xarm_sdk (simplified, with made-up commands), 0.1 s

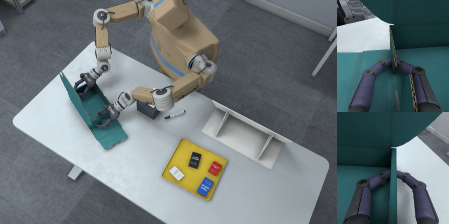R 631 -117 34, 83 1 -56, 3 -100 2, 5, tips 0 -11 144, 0 10 145. L 613 116 18, 82 -8 -57, -6 -100 6, 0, tips 0 6 145, 0 -7 146. Base. Camera 850 1020 1602, -33 -41 -85, -83 55 5
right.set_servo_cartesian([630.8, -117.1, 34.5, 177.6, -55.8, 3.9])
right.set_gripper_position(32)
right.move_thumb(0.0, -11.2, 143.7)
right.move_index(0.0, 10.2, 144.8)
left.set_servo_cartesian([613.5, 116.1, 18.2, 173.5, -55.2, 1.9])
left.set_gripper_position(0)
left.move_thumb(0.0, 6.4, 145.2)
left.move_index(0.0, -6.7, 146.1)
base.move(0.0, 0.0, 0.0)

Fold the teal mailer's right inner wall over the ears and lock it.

right.set_servo_cartesian([629.9, -117.8, 22.8, 175.7, -59.8, 4.9])
right.set_gripper_position(0)
right.move_thumb(0.0, -5.4, 141.0)
right.move_index(0.0, -2.1, 139.3)
left.set_servo_cartesian([612.7, 115.2, 10.2, 174.3, -56.7, 1.1])
left.move_thumb(0.0, -16.3, 132.5)
left.move_index(0.0, 27.2, 124.3)
